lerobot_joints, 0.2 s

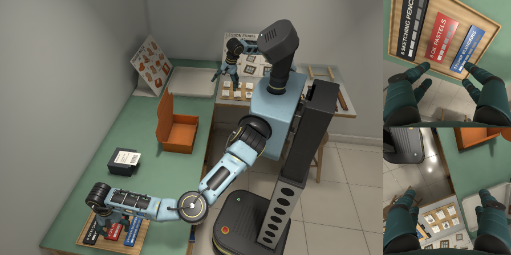R joints 35 82 -20 138 89 -99 51, 360 -290 253, 18 0 -98, 98 0 18, 112, tips 19 -66 131, 19 66 131, -19 66 131, -19 -66 131. L joints 27 68 -18 68 68 -92 26, 434 587 102, 0 0 -100, -76 -65 0, 61, tips 19 39 131, 19 -39 131, -19 -38 131, -19 38 131. Torso joints 702. Base. Camera -52 825 1027, 36 -63 -68, -88 -47 -3
{"right_j1.pos": 35.2, "right_j2.pos": 82.1, "right_j3.pos": -20.1, "right_j4.pos": 137.6, "right_j5.pos": 89.0, "right_j6.pos": -98.7, "right_j7.pos": 50.5, "right_grip.pos": 100, "right_thumb_x.pos": 18.6, "right_thumb_y.pos": -65.8, "right_thumb_z.pos": 131.0, "right_index_x.pos": 18.6, "right_index_y.pos": 66.4, "right_index_z.pos": 131.3, "right_middle_x.pos": -18.6, "right_middle_y.pos": 65.8, "right_middle_z.pos": 131.0, "right_ring_x.pos": -18.6, "right_ring_y.pos": -66.0, "right_ring_z.pos": 131.1, "left_j1.pos": 27.2, "left_j2.pos": 67.9, "left_j3.pos": -18.2, "left_j4.pos": 67.6, "left_j5.pos": 68.0, "left_j6.pos": -92.0, "left_j7.pos": 26.2, "left_grip.pos": 55, "left_thumb_x.pos": 18.6, "left_thumb_y.pos": 38.6, "left_thumb_z.pos": 130.9, "left_index_x.pos": 18.6, "left_index_y.pos": -38.6, "left_index_z.pos": 130.8, "left_middle_x.pos": -18.6, "left_middle_y.pos": -38.4, "left_middle_z.pos": 131.1, "left_ring_x.pos": -18.6, "left_ring_y.pos": 38.3, "left_ring_z.pos": 131.2, "t1.pos": 701.8, "forward.pos": 0.0, "left.pos": 0.0, "turn_left.pos": 0.0}

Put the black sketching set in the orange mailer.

{"right_j1.pos": 34.7, "right_j2.pos": 82.8, "right_j3.pos": -20.0, "right_j4.pos": 137.0, "right_j5.pos": 89.0, "right_j6.pos": -97.8, "right_j7.pos": 49.7, "right_grip.pos": 100, "right_thumb_x.pos": 18.6, "right_thumb_y.pos": -65.4, "right_thumb_z.pos": 131.4, "right_index_x.pos": 18.6, "right_index_y.pos": 65.6, "right_index_z.pos": 130.8, "right_middle_x.pos": -18.6, "right_middle_y.pos": 66.2, "right_middle_z.pos": 130.5, "right_ring_x.pos": -18.6, "right_ring_y.pos": -66.3, "right_ring_z.pos": 130.6, "left_j1.pos": 27.6, "left_j2.pos": 67.7, "left_j3.pos": -18.4, "left_j4.pos": 68.0, "left_j5.pos": 67.7, "left_j6.pos": -92.4, "left_j7.pos": 26.7, "left_grip.pos": 55, "left_thumb_x.pos": 18.6, "left_thumb_y.pos": 38.8, "left_thumb_z.pos": 130.9, "left_index_x.pos": 18.6, "left_index_y.pos": -38.9, "left_index_z.pos": 130.8, "left_middle_x.pos": -18.6, "left_middle_y.pos": -38.1, "left_middle_z.pos": 131.2, "left_ring_x.pos": -18.6, "left_ring_y.pos": 38.6, "left_ring_z.pos": 131.2, "t1.pos": 701.8, "forward.pos": -10.9, "left.pos": 40.1, "turn_left.pos": -4.0}
